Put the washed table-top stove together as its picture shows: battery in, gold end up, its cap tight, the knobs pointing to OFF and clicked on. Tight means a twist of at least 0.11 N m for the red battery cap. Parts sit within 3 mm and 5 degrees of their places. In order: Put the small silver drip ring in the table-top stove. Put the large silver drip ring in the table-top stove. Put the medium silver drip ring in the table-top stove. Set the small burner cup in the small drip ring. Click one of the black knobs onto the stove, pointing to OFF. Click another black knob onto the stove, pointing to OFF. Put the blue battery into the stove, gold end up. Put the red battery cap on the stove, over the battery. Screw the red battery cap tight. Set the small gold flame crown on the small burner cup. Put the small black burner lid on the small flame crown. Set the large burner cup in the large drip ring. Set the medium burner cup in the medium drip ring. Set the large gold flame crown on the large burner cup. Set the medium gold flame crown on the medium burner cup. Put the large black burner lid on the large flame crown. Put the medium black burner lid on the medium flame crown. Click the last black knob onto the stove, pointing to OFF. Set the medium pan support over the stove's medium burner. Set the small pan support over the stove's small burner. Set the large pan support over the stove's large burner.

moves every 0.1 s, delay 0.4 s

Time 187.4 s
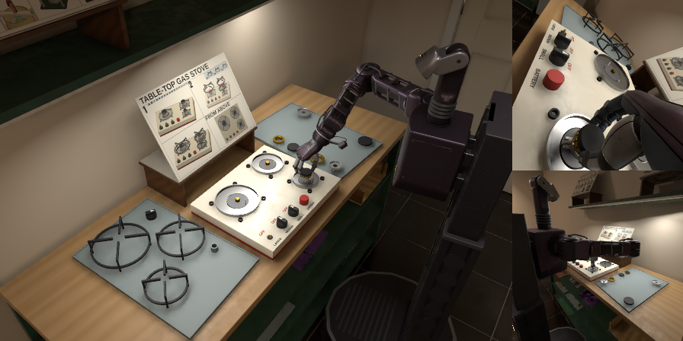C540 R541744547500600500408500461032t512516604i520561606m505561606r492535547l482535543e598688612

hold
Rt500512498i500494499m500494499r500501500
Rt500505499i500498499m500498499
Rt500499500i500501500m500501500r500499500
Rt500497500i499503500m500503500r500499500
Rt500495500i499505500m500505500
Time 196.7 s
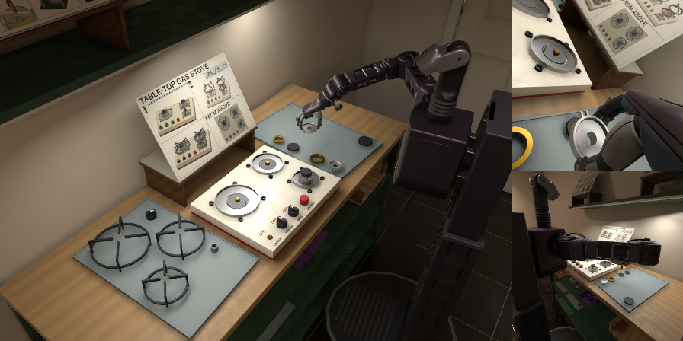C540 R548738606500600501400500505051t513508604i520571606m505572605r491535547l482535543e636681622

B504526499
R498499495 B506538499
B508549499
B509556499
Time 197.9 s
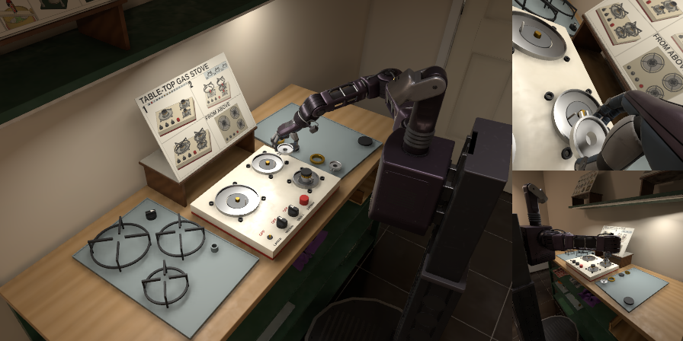C540 R522738570500600501400500505051t513508604i520571606m505572605r491535547l482535543e611681588

hold
hold
hold
hold
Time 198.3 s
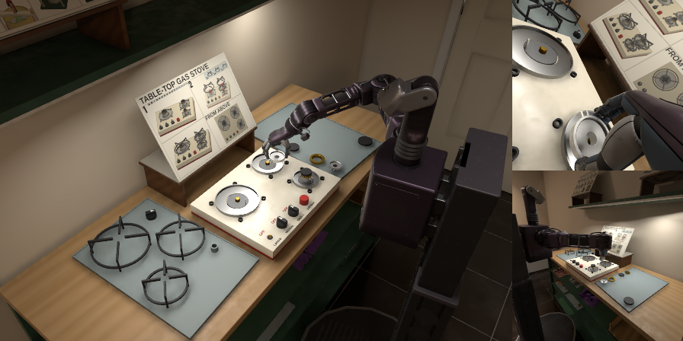C540 R516738561500600501400500506051t513508604i520571606m505572605r491535547l482535543e604681577

hold
hold
hold
R497498495500496500500
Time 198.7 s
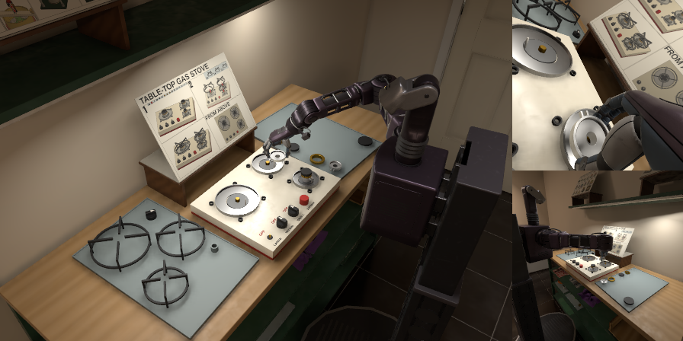C540 R516738562500600501400500506051t513508604i520571606m505572605r491535547l482535543e604681577

R493497490500490500500
R488497484500482500500
R483497479500476500500
R480498475500472500500
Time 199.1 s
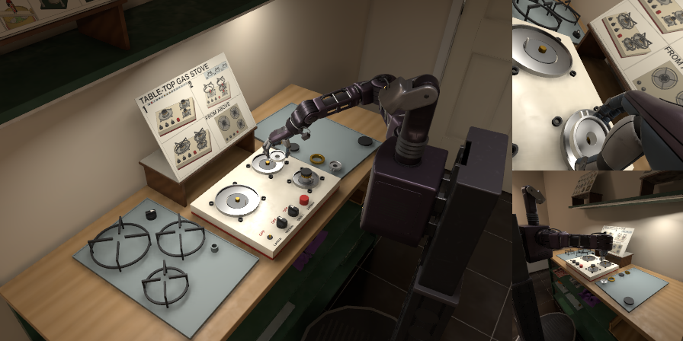C540 R516738562500600501400500505051t513508604i520571606m505572605r491535547l482535543e604681577

R479499473500470500500
R479499473500469500500
R479499473500469500500
R479500473500469500500
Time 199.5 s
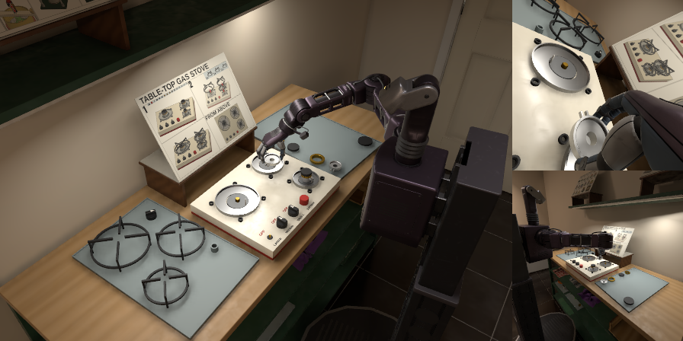C540 R510737554500600500403500475051t513508604i520571606m505572605r491535547l482535543e597681577

R479500473500469501500
R479499473500469501500e460507483
R479499473500469500500e456505478
R479499473501469500500e457505474
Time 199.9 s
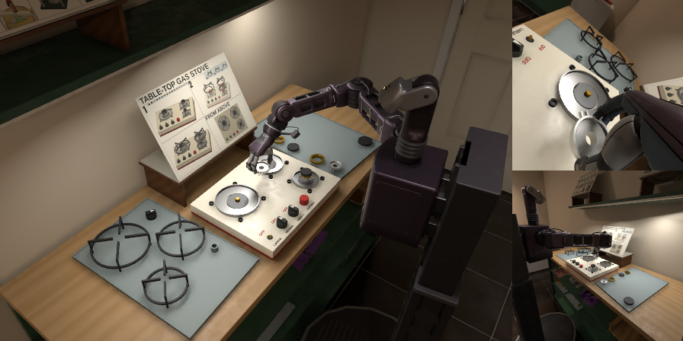C540 R501737543500600500425500434051t513508604i520571606m505572605r491535547l482535543e583683574

R479500474501470500500e456504469
R480502475501471500500e455501464
R482504476500474500500e460496462
R488507483500482501500e471497471
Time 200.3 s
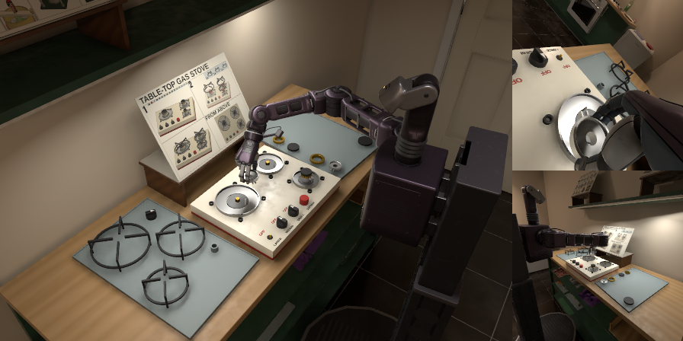C540 R491737531500600499463500407051t513508604i520571606m505572605r491535547l482535543e564686567

R494509491501490501500t500516498r500501500e483501482
R498506497e494501492
R500502499501499500500
hold
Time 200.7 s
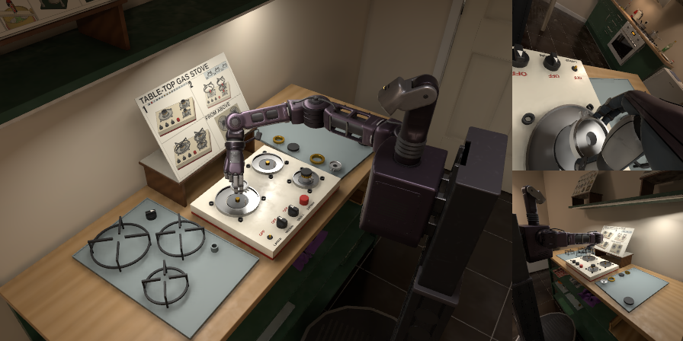C540 R483738521500600499503499400051t513508604i520571606m505572605r491535547l482535543e546687551

hold
hold
R501501498
R501503497500501500500
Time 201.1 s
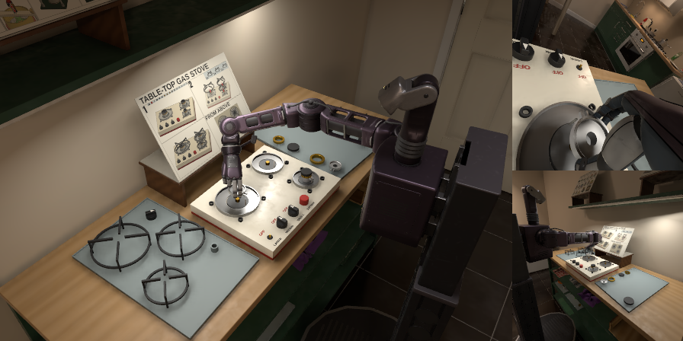C540 R482741520500600500510500400051t512508604i520571606m505572605r492536547l482535543e542687546

R501505498e500499500
R501505499
R500505499
R500505499
R501505498
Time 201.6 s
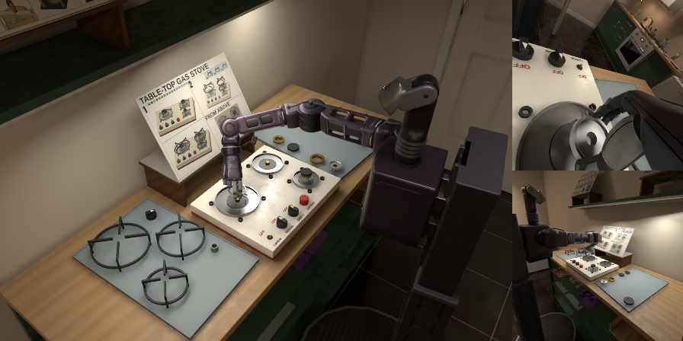C540 R482742519500600500509500400051t512508604i520571606m505572605r492536547l482535543e542687546

R501505498
R501505499
R500505499
R500505499
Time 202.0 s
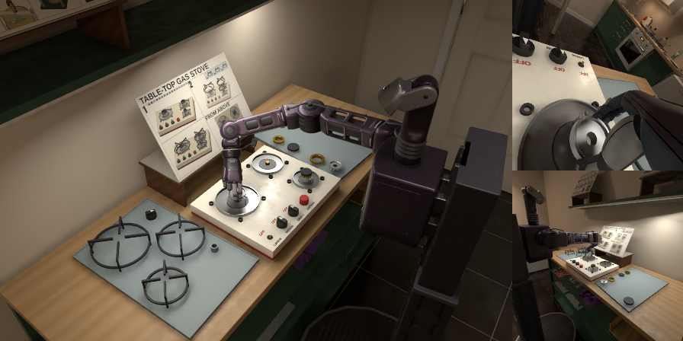C540 R482744519500600500509500400051t512508604i520571606m505572605r492536547l482535543e541688546

R500505499
R500505499
R501504499
R501503498
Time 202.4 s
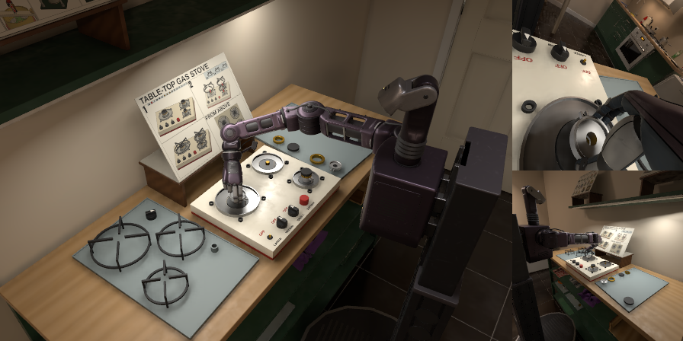C540 R482747519500600500509500400051t512508604i520571606m505572605r492536547l482535543e541689546

Rt502516499
R500499499
hold
hold
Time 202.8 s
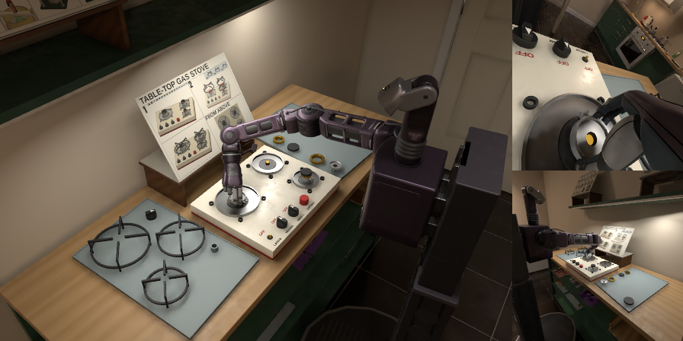C540 R482749519500600500509500400051t512508604i520571606m505572605r492536547l482535543e541691545

hold
hold
hold
Rt501513499i500494499m500494499
Rt500505500i500498500m500498500
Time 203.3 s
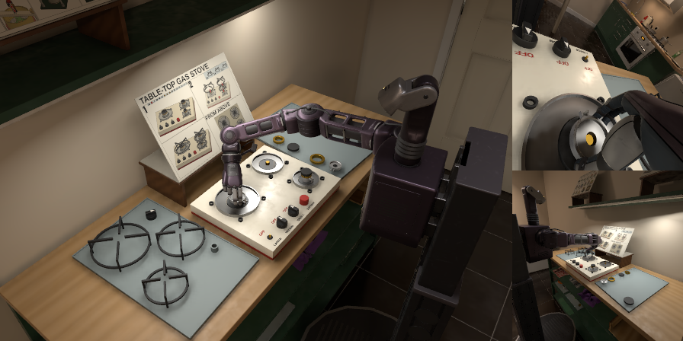C540 R482749519500600500509500400051t513508605i520571606m505571605r492536547l482535543e541691545

Rt500499500i500501500m500501500
Rt500497500i500503500m500503500
Rt500495500i500505500m500505500
Rt500494500i500506500m500506500r500499503l500499503
Ri500504500m500504500
Rt500498500r500498506l501498503
R501499499l501499504
R501492499m501500500r500500503
R502484500500502500500t500503500i500497500m501497500r500500503l500500503
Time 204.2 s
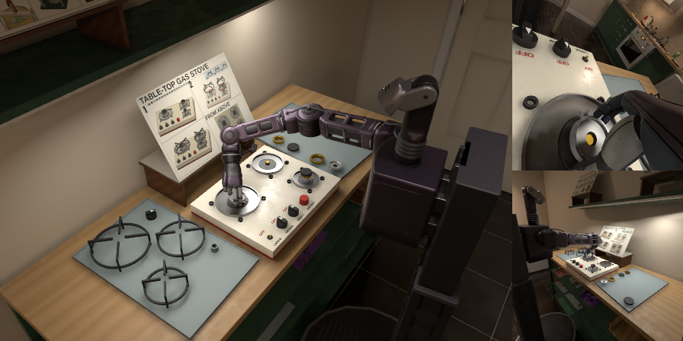C540 R482749519500600500509500400063t513502605i520577606m505577605r492535549l482534544e541691545

R508480503500507500500t500504500i500499500m500498500
R515478508500514500500t500503500i500498500m500497500
R524483514500522500500t500504500i500498500m500497500
R530491518500528500500t499500500i500499500m500499500e548484541
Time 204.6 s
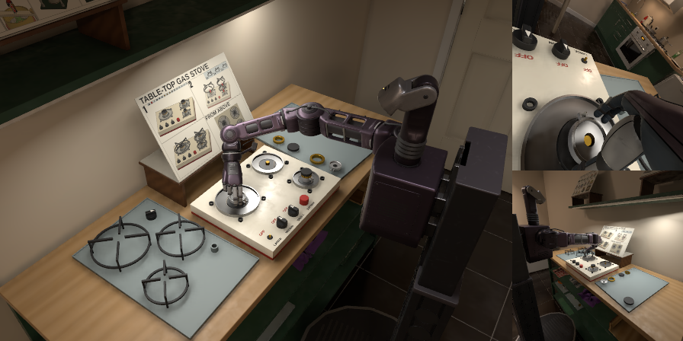C540 R482747520500600500508500400065t513500605i520578606m505578605r492534554l482533549e541690546

R533495519499530500500i500499500
R533497518499531500500t500499500
R533497518500531500500e552484524
R533496518500530500500e548480517
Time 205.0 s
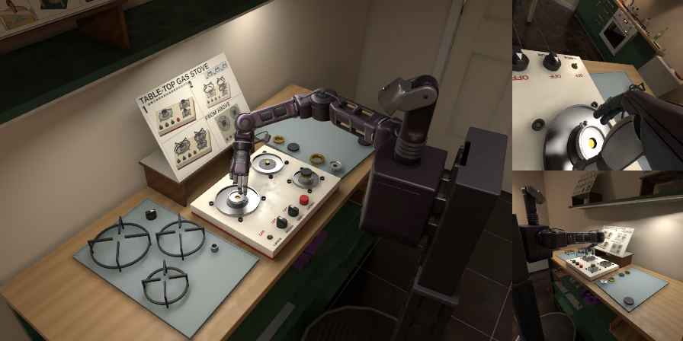C540 R490739525500600501482501402058t513505605i520575606m505575605r492534555l482533550e552684558

R533496518499531500500
R533496518499531500500
R533497517499530499500e546497507
R532497517499530499500e546507505
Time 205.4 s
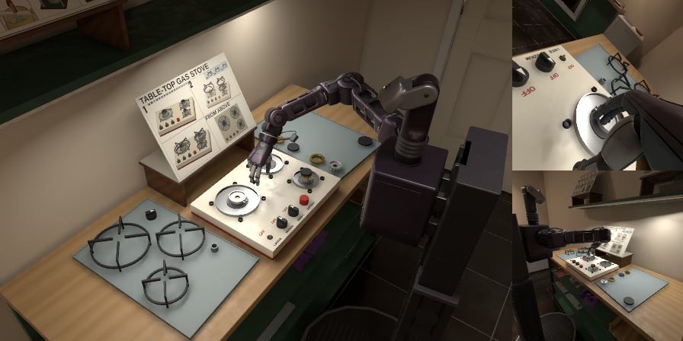C540 R504738534500600501440501420058t513504605i520575606m505575605r492534555l482533550e574677571

R531498519500531500500e545509502
R531498519500532500500
R532499519500531499500
R532500519500531499500
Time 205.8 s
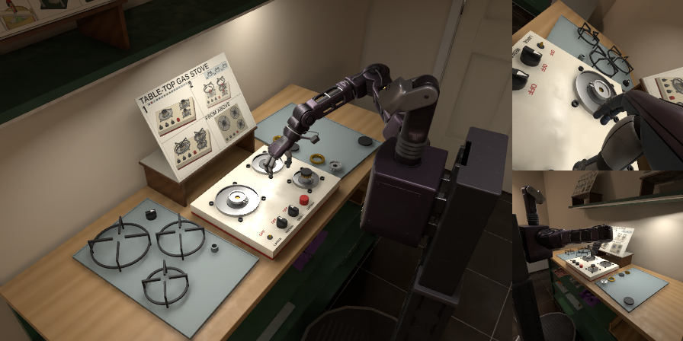C540 R519737542500600499410500456058t513504605i520575606m505575605r492534555l482533550e595672576

R531503519501531499500
R531507520501531499500
R531512520500531499500
R532515520500531499500
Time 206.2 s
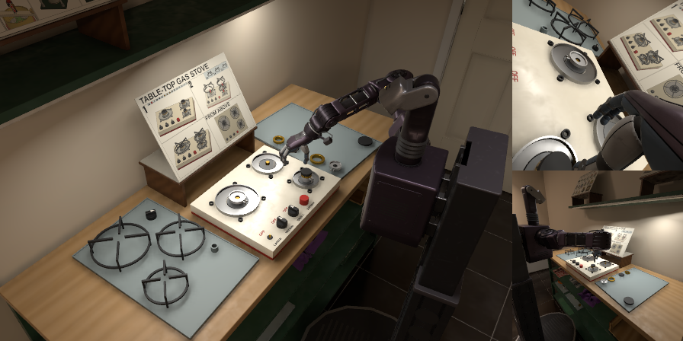C540 R533736551499600499400499501058t513504605i520575606m505575605r492534555l482533550e615677576

R532516520500531499500
R532516519500531499500
R532516519500531499500
R532516520500531499500
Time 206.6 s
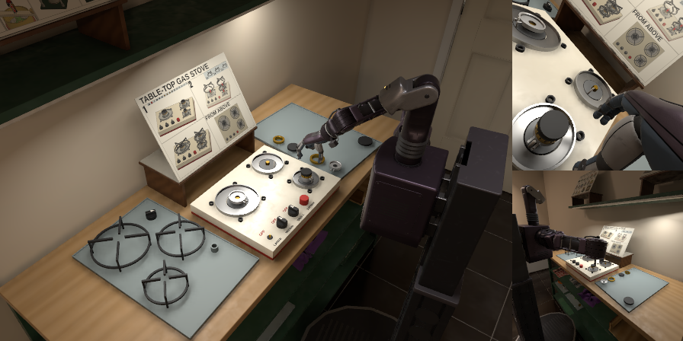C540 R547740560499600499412499547058t513504605i520575606m505575605r492534555l482533550e629683573

R530516519500530499500
R527515516500527499500
R520512512500520499500e502498500
R512508508501512499500e498497501
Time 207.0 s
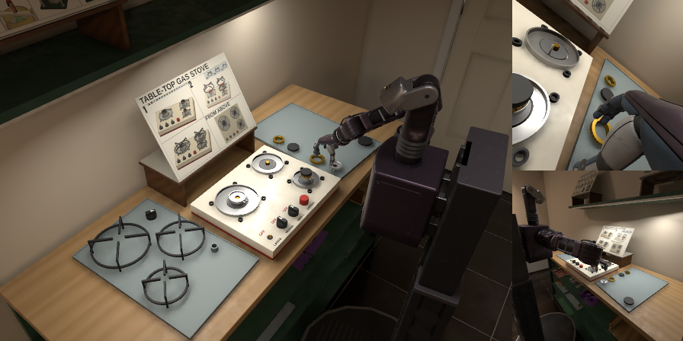C540 R561746569499600499442500582058t513504605i520575606m505575605r492534555l482533550e638686569

R505504503501506499500e497499501
R501501500500502499500e499499501
hold
hold
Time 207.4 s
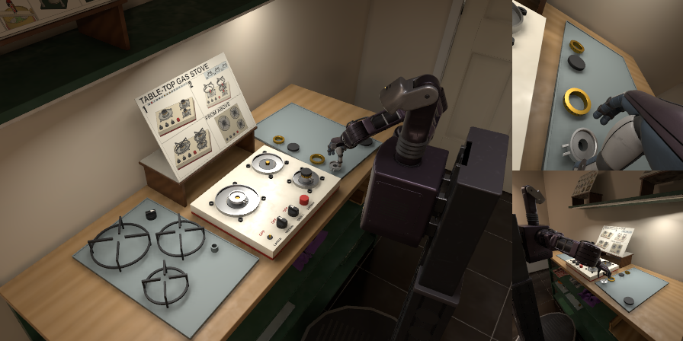C540 R571752575499600499474500597058t513504605i520575606m505575605r492534555l482533550e641686567

hold
hold
R499500500
R498500500
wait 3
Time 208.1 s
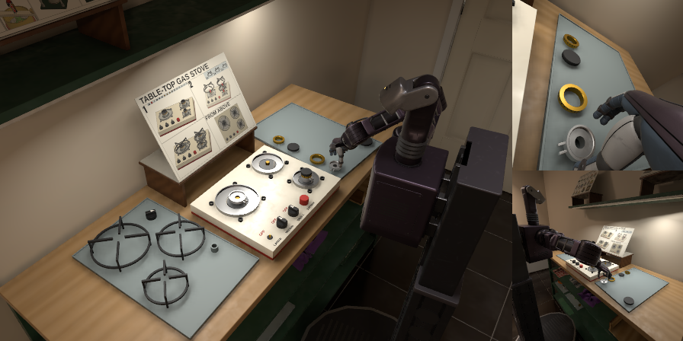C540 R572753576500600500477500597058t513504605i520575606m505575605r492534555l482533550e640686568

R500504500
R500509500
R499513500
R499514499t500504500i500496500m500495500
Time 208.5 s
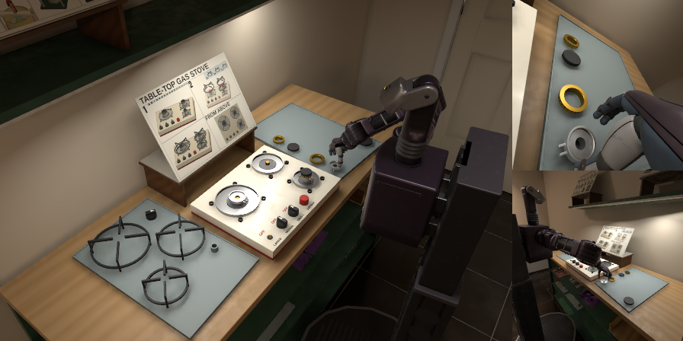C540 R572753576500600500477500597058t513504605i520575606m505575605r492534555l482533550e640686568

R500511499
R500506499t500504500i500496500m500495500
R499503499t500504500i500496500m500495500
Rt500504500i500496500m500495500
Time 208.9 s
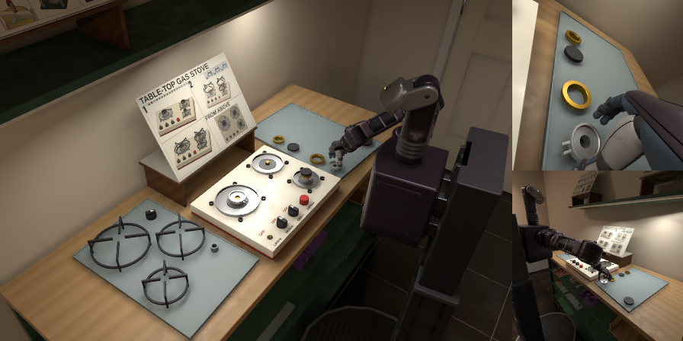C540 R572757576500600500477500597058t513504605i520575606m505575605r492534555l482533550e638686569

Ri500495500m500495500
R500500500t500504500i500495500m500495500
Rt500499500i500495500m500501500
R500500499i500498500m500501500
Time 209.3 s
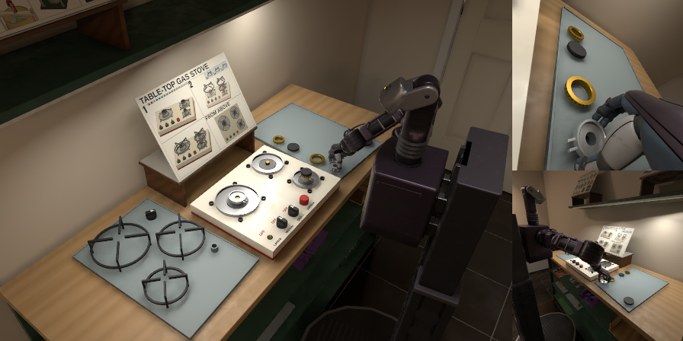C540 R572760576500600500477500597048t513509605i520570606m505569605r492534555l482533550e637686570

Rt500506499i500498499m500497499
Rt500513498i499496499m500493498r500500498l500500498
R499499499t501517498i499493499m500492498l501500498
R499493499r500500497
R497486499500498500500t501516498i499491499m500491498l501501498
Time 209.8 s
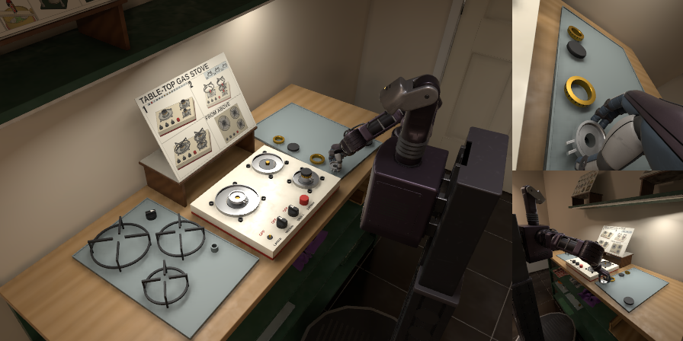C540 R572760576500600500477500597045t513508605i520565606m505567605r492534555l482533550e637686570

R490478498500494500500t501515498r500500498
R481472497501488500500r500500498l500500498
R468471496500480500500
R457473495500472500500r500500498l500500498
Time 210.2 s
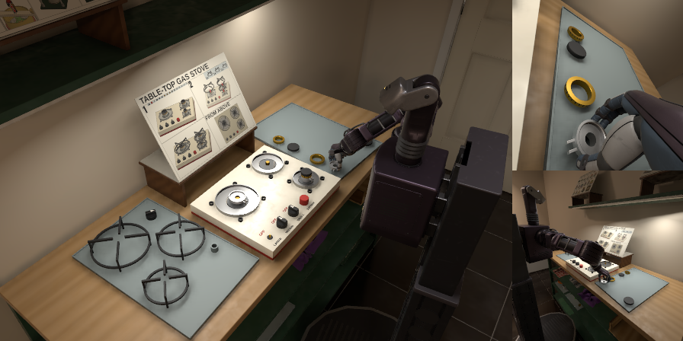C540 R572759576500600500477500597041t513511604i520565605m505565605r492534553l482533548e637686569

R452479494500469500500
R452485494500470500500t501516498m500492499r500500498l500500498
R452488494500469500500
R452489494500469500500
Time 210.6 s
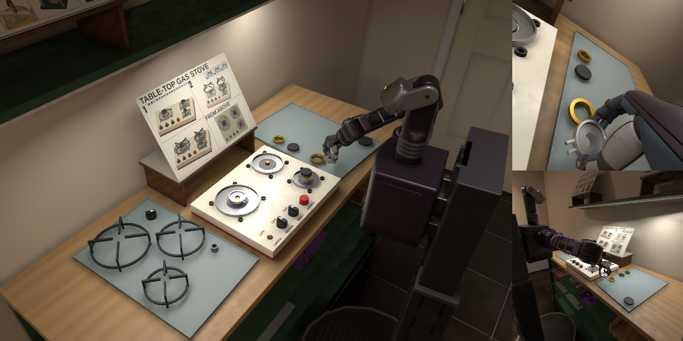C540 R564748575500600500460500592041t513511604i520565605m505565605r492534551l482533546e637685569

R452490494500469501500m500492498r500501499l500501499
R452491494500469501500
R452493494500469501500
R453496494500470501500
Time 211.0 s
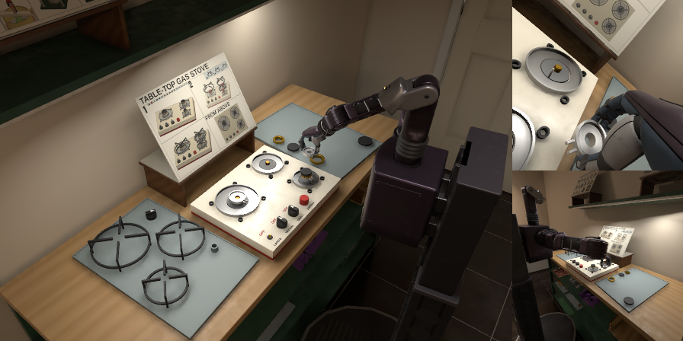C540 R543741573501600500423501564041t513511605i520565605m505565605r492534549l482533544e626683574

R461501495500475501500r499501499l500501500
R470506496501481501500
R482508497501488500500
R492509498500494500500
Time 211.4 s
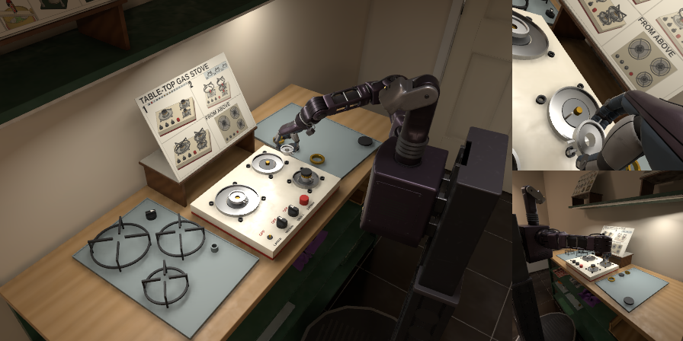C540 R522737570500600500402501521041t513511605i520565605m505564605r492535548l482534543e610681577

R498505499
R500501499
hold
hold
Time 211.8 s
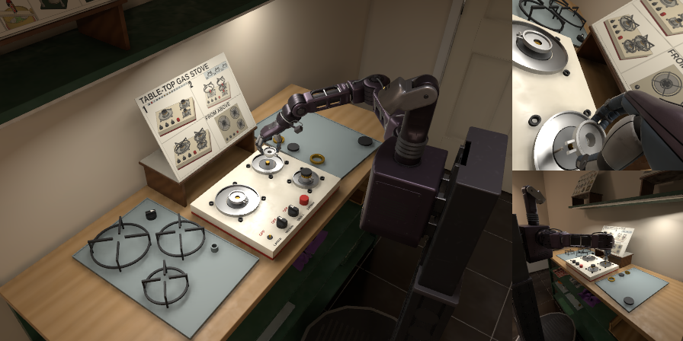C540 R508739569500600500400500491041t513511605i520565605m505564605r491535547l482535543e597682577

hold
hold
R501499498
R502499498
R501499499
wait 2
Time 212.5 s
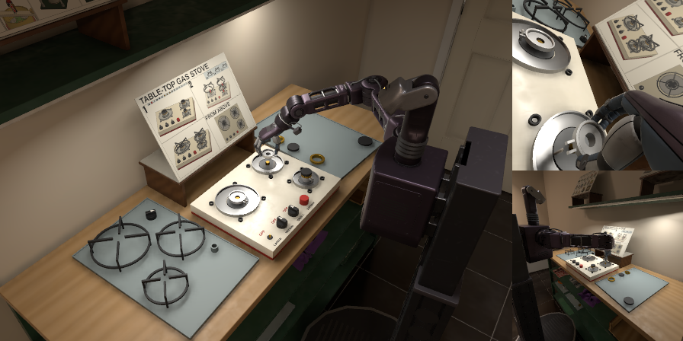C540 R508740569500600500401500490041t513511605i520565605m505564605r491535547l482535543e596682577

hold
R499501499
R498503499500501500500
R498505499500502500500
R499505499
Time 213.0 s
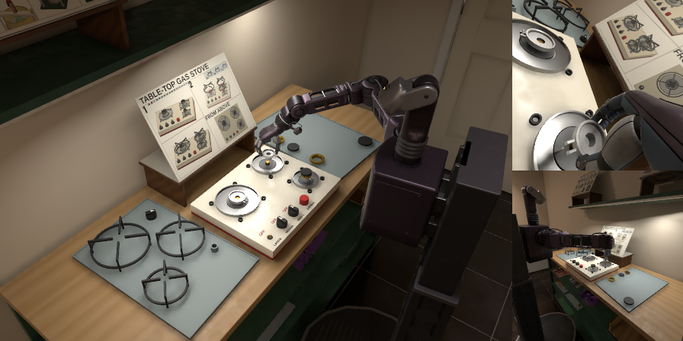C540 R508740569500600500401500490041t513511605i520565605m505564605r491535547l482535543e596682577

R500505499
R500505499
R500505499
R501505499
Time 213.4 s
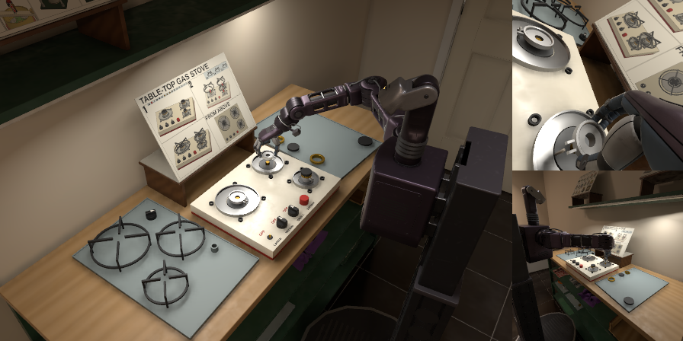C540 R507742569500600500400500491041t513511605i520565605m505564605r491535547l482535543e595683577

R501505499
R501505499
R500505499
R500504499
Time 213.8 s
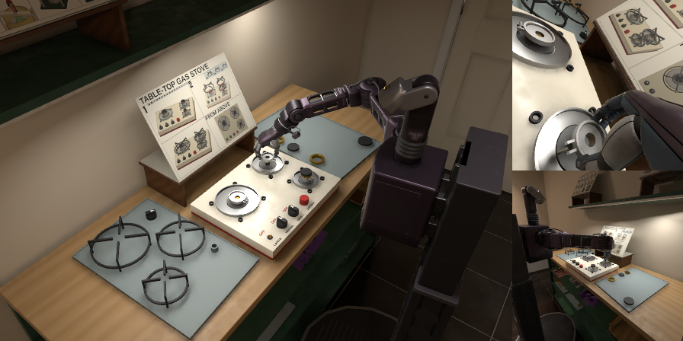C540 R507745569500600500400500492041t513511605i520565605m505564605r491535547l482535543e595684577

R500505498e496491500
R500505498
R500503499
R501503499
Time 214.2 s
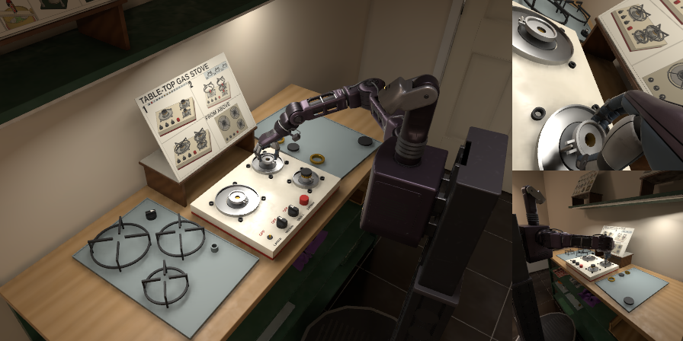C540 R507747569500600500400500492041t513511605i520565605m505564605r491535547l482535543e595685577

R500499499
R500499499
hold
hold
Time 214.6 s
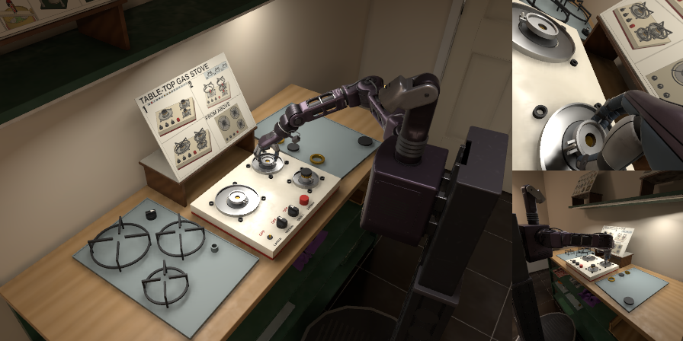C540 R507749569500600500400500492041t513511605i520565605m505564605r491535547l482535543e593683577

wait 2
Rt501514498i500494499m500493498r500501499
Rt501506500i500497500m500497500
Rt500499500i500501500m500501500r500499500
Rt500497500i500503500m500503500r500499500
R501500499t500495500i500505500m500505500
Rt500494500i500508500m500509500r500499502l500498502
Rt500497500i500506500m500506500r500499505l500499503
Rr500500504l501498504
Rt500501500r500500503
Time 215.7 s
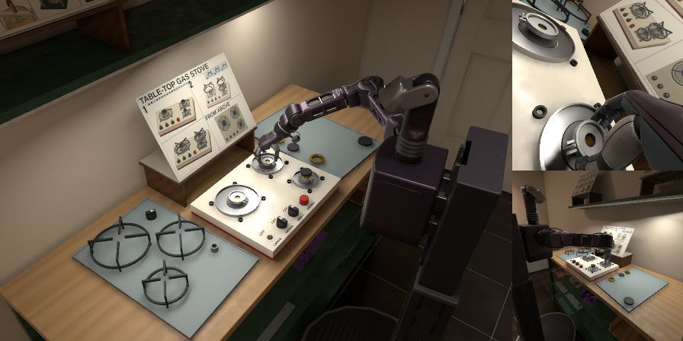C540 R507749569500600500400500492045t513508605i520567605m505566605r491535547l482535543e593683577

R500493499r500500502l500500501
R501486499t500497500i500504500m500504500l500500501
R507482501t500493500i500507500m500507500r500500502l500500501
R515481504
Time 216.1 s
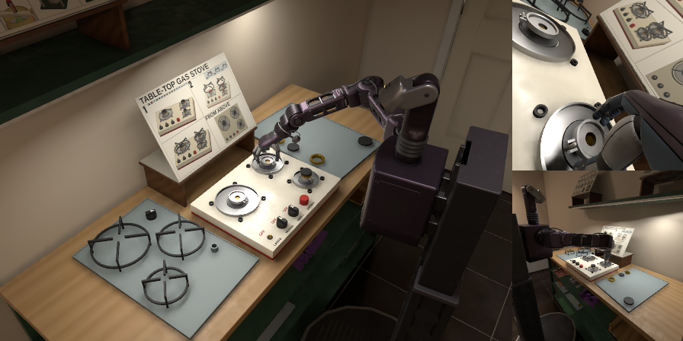C540 R507749569500600500400500492056t513505605i520573605m505573606r491534551l482533546e593683577

R529486510500501500500r500500502l500500501
R544494515l500500501
R551501518500501500500l500500501
R551506519r500500501
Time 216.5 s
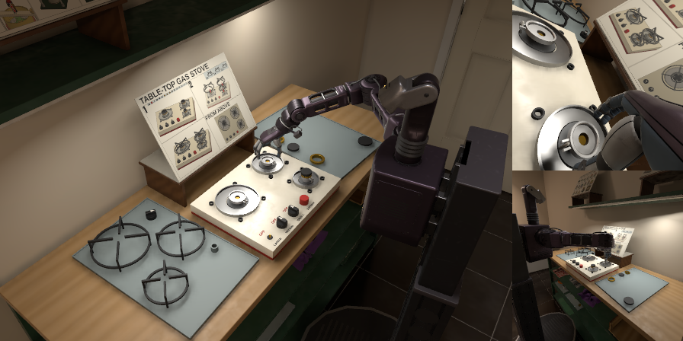C540 R509743570500600500400500492064t513501605i520578606m505578606r491534553l482533548e596681577

R550512518l501500501
R549516518500501499500
R546520517
R542523515
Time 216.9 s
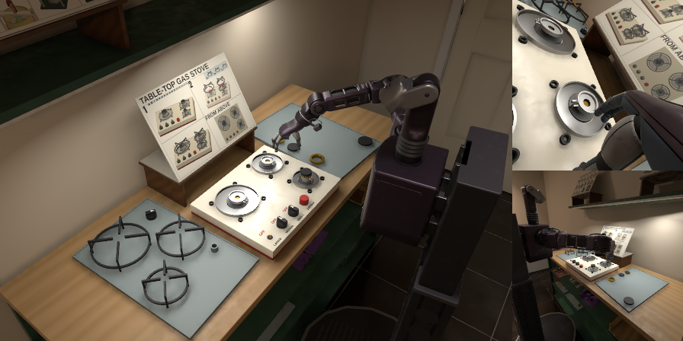C540 R528741577499600500400499493069t513498605i520580605m505580606r491534555l482533549e614682577

R530519511
R519513507
R509507503
hold
